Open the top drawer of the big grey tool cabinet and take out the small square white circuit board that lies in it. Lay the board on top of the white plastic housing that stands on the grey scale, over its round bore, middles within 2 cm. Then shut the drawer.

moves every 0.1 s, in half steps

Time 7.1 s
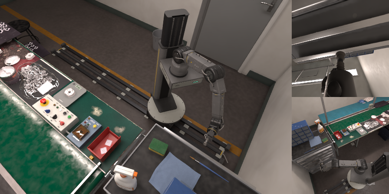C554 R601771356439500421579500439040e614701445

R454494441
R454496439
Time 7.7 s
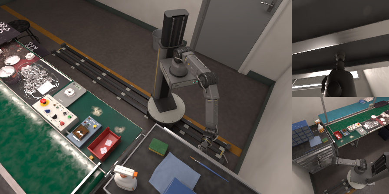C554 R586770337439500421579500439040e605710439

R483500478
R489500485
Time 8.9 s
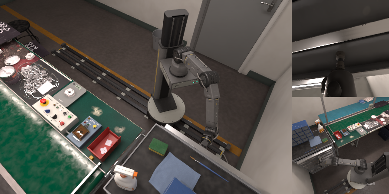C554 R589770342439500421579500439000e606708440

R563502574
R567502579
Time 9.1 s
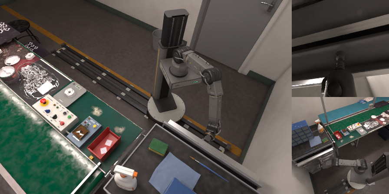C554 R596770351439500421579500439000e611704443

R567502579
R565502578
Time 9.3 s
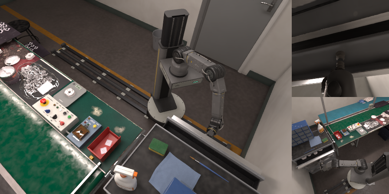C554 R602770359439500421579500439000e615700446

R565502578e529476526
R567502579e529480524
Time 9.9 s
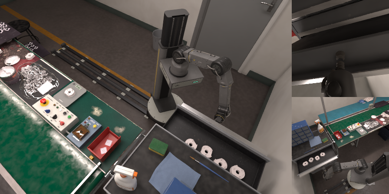C554 R622770385439500421579500439000e625693455

R565502580
R565502580
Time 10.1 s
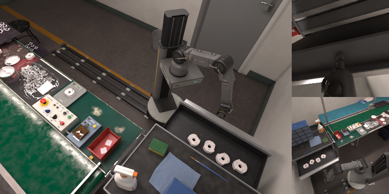C554 R628770393439500421579500439000e628693459

R565502578
R558502570
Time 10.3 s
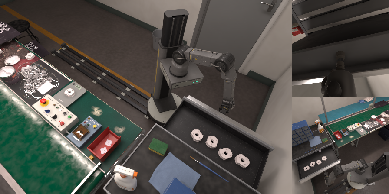C554 R634770401439500421579500439000e632692462

R550502558
R536502541
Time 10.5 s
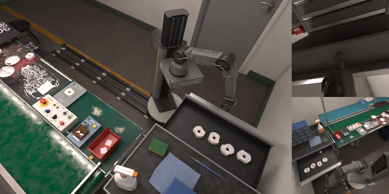C554 R638770407439500421579500439000e634692465

R526502528
R515502514
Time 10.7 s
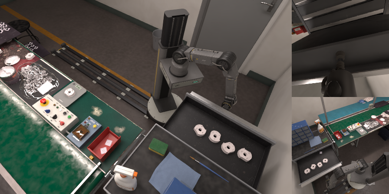C554 R640770409439500421579500439000e635692466

hold
hold
R508502506
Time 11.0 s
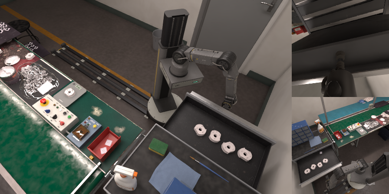C554 R640770409439500421579500439000e636692466

R511502509e499504498
hold
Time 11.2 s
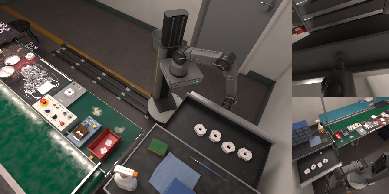C554 R641770409439500421579500439000e635692466

hold
hold
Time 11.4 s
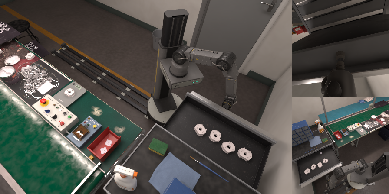C554 R641770409439500421579500439000e635692466

R508502506500500500530
hold
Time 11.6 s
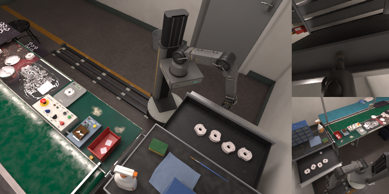C554 R641770409439500421579500439000e635692466

hold
hold
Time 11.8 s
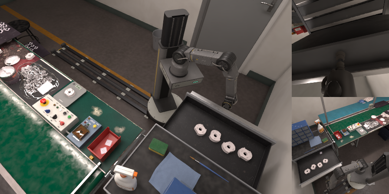C554 R642770410439500421579500439040e635692466

R506500505
hold
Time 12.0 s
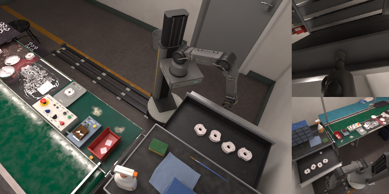C554 R642770410439500421579500439040e636693466

R511496515
R529492539503498497500
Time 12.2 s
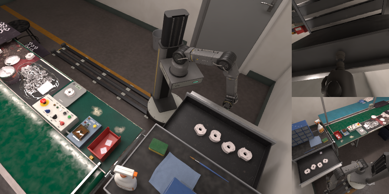C554 R644770413439501420580500439040e636692467

R538472555509496489500
R536440556517492476500
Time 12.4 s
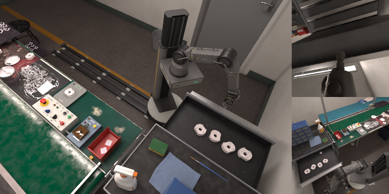C554 R648766419441508419581498441040e636688470

R523416541525490465500
R501408516529490459500
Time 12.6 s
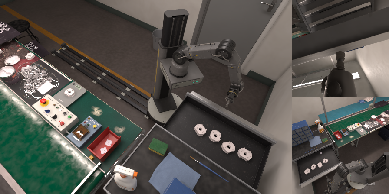C554 R650756423447525419583492444040e630676474

R483418493527490454500
R470436478524494449500
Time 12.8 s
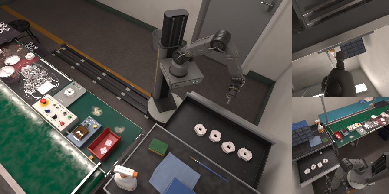C554 R647747421457542420582482446040e618663478

R461456468519500448500
R454474460517504446500
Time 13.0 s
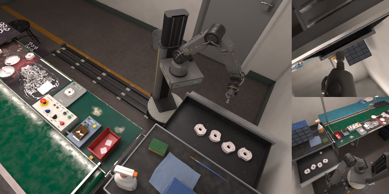C554 R643743418466555424577470444040e607655482

R444490450512510446500
R433498439508516447500
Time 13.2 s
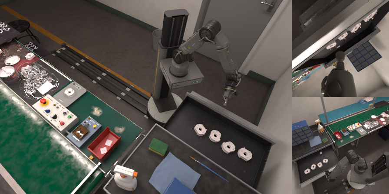C554 R636743412474564428566457439040e600651485

R423504430507522450500
R416506422505526450500
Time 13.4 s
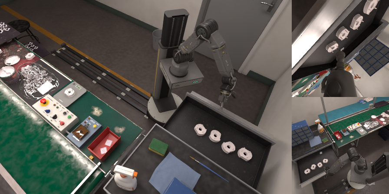C554 R630743406479569430555450434040e594649485

R411508417503528451500
R408508416503530455500e457506470
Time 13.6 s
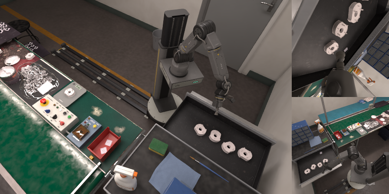C554 R617744394486574434533440427040e590649483

R408508416503532457500
R408510416504534459500
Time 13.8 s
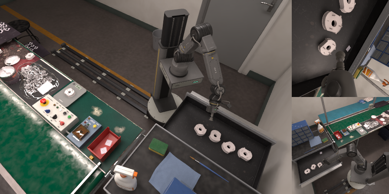C554 R607745385490577437513438423040e585651479

R408510416503534461500
R408508414503534461500
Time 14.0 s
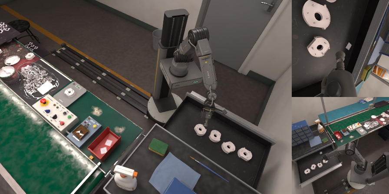C554 R597746375493579439493438422040e580653473

R411508417501532464500
R415508422502532468500e424544451
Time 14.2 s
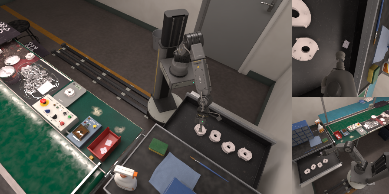C554 R587747366496580440475441423040e573657468

R426508433504528472500
R439506446501522477500
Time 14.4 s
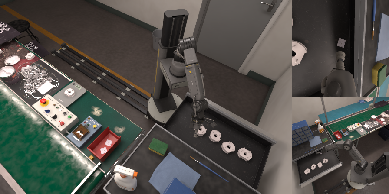C554 R581748360498581441464445425040e565663463

R461504464500516485500
R484502484
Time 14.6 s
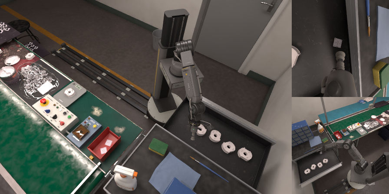C554 R576748356499581442456447427040e561666460

hold
hold
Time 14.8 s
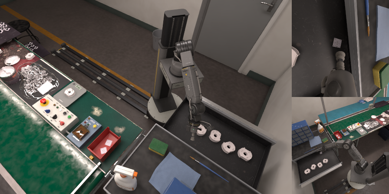C554 R576748356499581442455447428040e561666460

hold
R505514496514500504500
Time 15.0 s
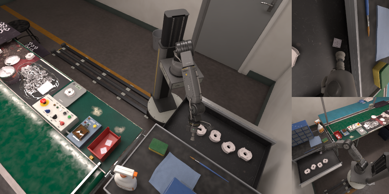C554 R576748356499582443456448427040e561666460

R510530493528502508500
R510550486537504509500
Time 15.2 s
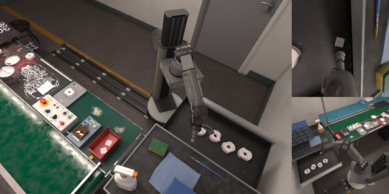C554 R577753354495588453457456421040e561670456

R509562481540504513500
R500572473537504511500
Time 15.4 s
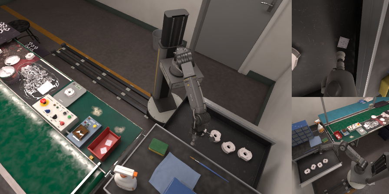C554 R578760352491594467457467416040e563678449

R491572471533504511460
R486560475521502508500
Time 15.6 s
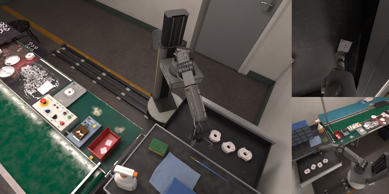C554 R577768349487597479457475413040e566690442

R487546479511500503500
R489532487e498546482
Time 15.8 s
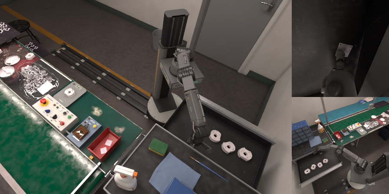C554 R575772347487597482457478412000e568697439

R493524492501500502500
R497514497
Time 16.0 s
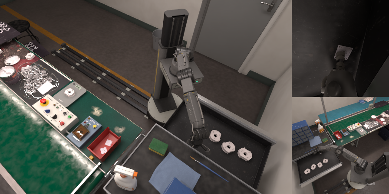C554 R575774346486597482457478412000e567701438

hold
R500504500
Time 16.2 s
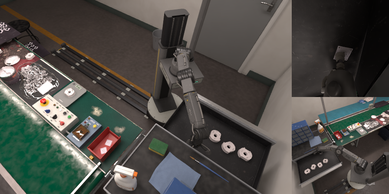C554 R575775346486597482457477412000e568701438

hold
hold
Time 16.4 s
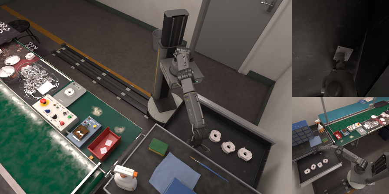C554 R575775346486597482457478412000e568701438

hold
R507488508
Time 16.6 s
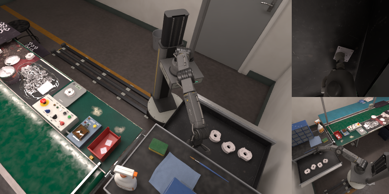C554 R575775347486597482457478412000e568701438

R515468520497500499500
R518446532496500499500
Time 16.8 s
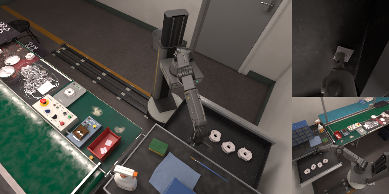C554 R576772348486597481457477413000e567696439

R517432541493500498500
R514420552486500494500
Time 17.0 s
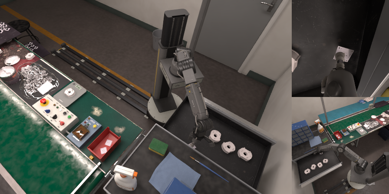C554 R579762354487596477457473414000e566687444

R510410560479498492500e474390577
R496410562472496490500
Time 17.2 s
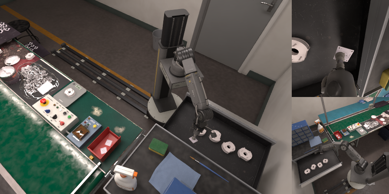C554 R579752361490594467457466416000e564674452

R487420559465496488500
R480436550465496488500
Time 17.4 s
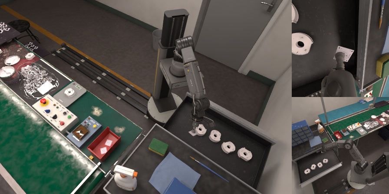C554 R578743367495589454457457421000e561663463

R480456538472496490500
R487480519486498494500
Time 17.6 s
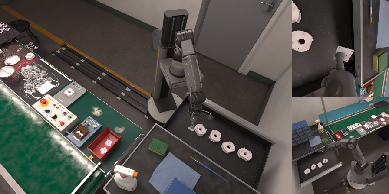C554 R576740370498585447456452424000e561657472

R495494506495500497500
R499500498
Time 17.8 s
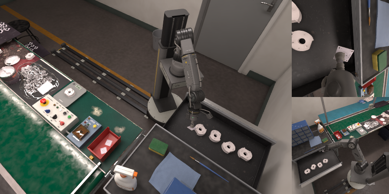C554 R575739371499584445456451425000e561656473

hold
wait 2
B499499499
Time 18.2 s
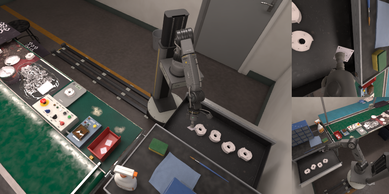C554 R575739371499584445456451425000e561656473

B495496496
B490492491
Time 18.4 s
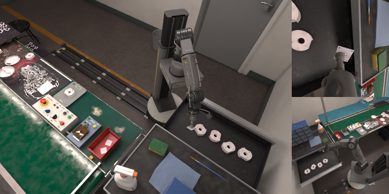C554 R574739371499584445455451425000e559656474

B484487486
B478483482
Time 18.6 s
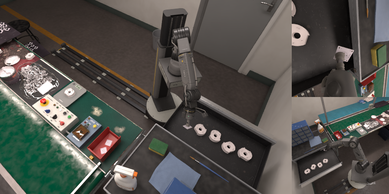C554 R567739374498584445454451426000e555656476

B472479478
B468474474
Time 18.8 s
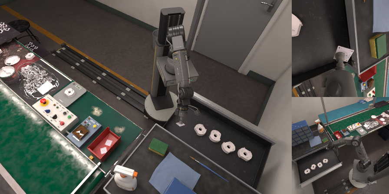C554 R559739377496584445452451428000e547656482

B465469470
B462466467
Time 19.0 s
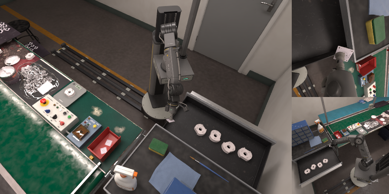C554 R545739383494584445449451430000e536656489

B459462464
B457457461
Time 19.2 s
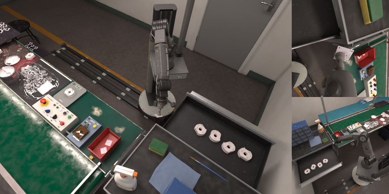C554 R522739394490584446444451433000e523656497

B455453459
B454450458
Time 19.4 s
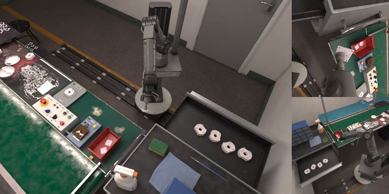C554 R500739404487584447440451437000e509656507

B455447457
B457445456
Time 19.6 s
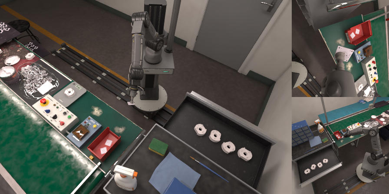C554 R478739417484584448436451441000e493656519

B459444455
B461443456
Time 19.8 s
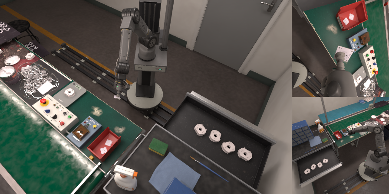C554 R455739429480584449432451446000e477656530

B463442457
B466443458
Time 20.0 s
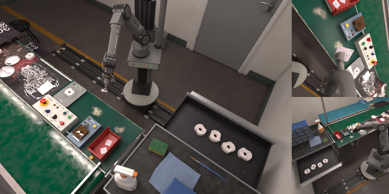C554 R433739443477584450429451450000e461656542

B470445460
B474447463
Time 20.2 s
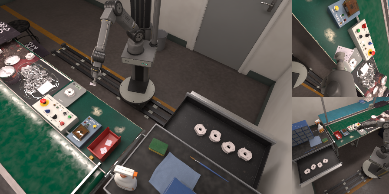C554 R412739456474584452426451455000e447656553

B477451465
B480455468
